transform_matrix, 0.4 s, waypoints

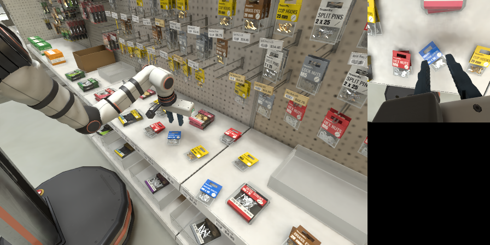R 487 -156 96, 20 12 -97, 35 -94 -4, 35. Camera 87 -697 582, 52 61 -60, 73 -68 -5
matrix: 0.916 0.345 0.203 0.487 0.327 -0.938 0.118 -0.156 0.231 -0.042 -0.972 0.096; gripper: 0.035

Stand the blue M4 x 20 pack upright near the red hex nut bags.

matrix: 0.870 0.492 0.028 0.485 0.492 -0.870 0.015 -0.155 0.032 0.001 -1.000 0.082; gripper: 0.074
